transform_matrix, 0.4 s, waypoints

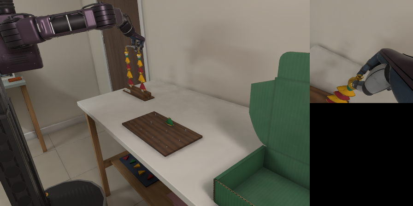R 615 21 284, 3 24 -97, 100 -3 2, 2, tips 13 29 104, 13 50 105, 6 38 52, -9 36 47, -18 35 43. Base. Camera 110 -1112 458, 42 83 -38, 87 -48 -9
matrix: 0.025 0.999 0.028 0.615 0.970 -0.031 0.242 0.021 0.243 0.021 -0.970 0.284; gripper: 0.002; thumb: 0.013 0.029 0.104; index: 0.013 0.050 0.105; middle: 0.006 0.038 0.052; ring: -0.009 0.036 0.047; little: -0.018 0.035 0.043
base: 0.000 0.000 0.000

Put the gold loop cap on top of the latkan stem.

matrix: 0.025 0.999 0.027 0.614 0.970 -0.031 0.242 0.022 0.243 0.020 -0.970 0.284; gripper: 0.009; thumb: 0.013 0.025 0.104; index: 0.013 0.053 0.105; middle: 0.005 0.038 0.053
